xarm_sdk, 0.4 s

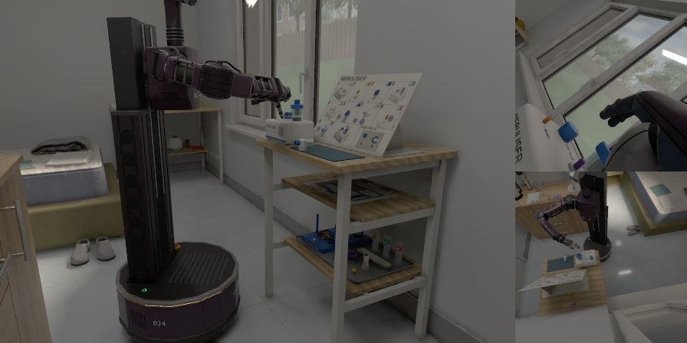R 443 23 931, 22 64 -74, -2 76 65, 81, tips 12 -11 103, 20 89 104, 5 90 105, -8 33 55, -18 32 50. Base. Camera 483 -1353 1024, -9 96 -25, 100 9 -1
arm.set_servo_cartesian([443.4, 23.2, 930.6, 138.4, 10.4, 172.7])
arm.set_gripper_position(850)
arm.move_thumb(12.4, -10.8, 103.1)
arm.move_index(20.3, 88.9, 104.0)
arm.move_middle(5.3, 89.9, 105.3)
arm.move_ring(-8.5, 33.4, 55.2)
arm.move_little(-18.0, 32.4, 49.6)
base.move(0.0, 0.0, 0.0)

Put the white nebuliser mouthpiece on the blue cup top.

arm.set_servo_cartesian([427.6, -62.5, 912.0, 163.2, 8.7, 192.3])
arm.move_thumb(12.4, -11.0, 103.3)
arm.move_index(20.4, 89.0, 104.0)
arm.move_middle(5.3, 89.6, 104.9)
arm.move_ring(-8.5, 33.3, 55.1)
arm.move_little(-17.5, 32.5, 48.7)
base.move(0.0, 0.1, 0.0)
